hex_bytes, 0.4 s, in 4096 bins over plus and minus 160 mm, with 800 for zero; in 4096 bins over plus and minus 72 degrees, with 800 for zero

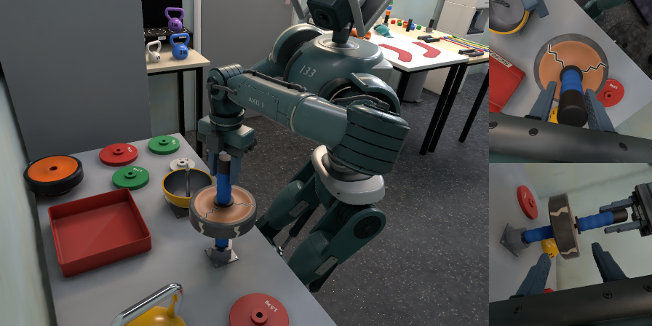R -24 568 810, 2 0 -100, 0 -100 0, 62. L -15 476 677, 0 100 0, 83 0 -57, 42. Base. Camera 1507, 3 55 83, 100 -6 0

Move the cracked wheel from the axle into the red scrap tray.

8008008008008008006F58037FF7FB7FF7FED329D9800800800
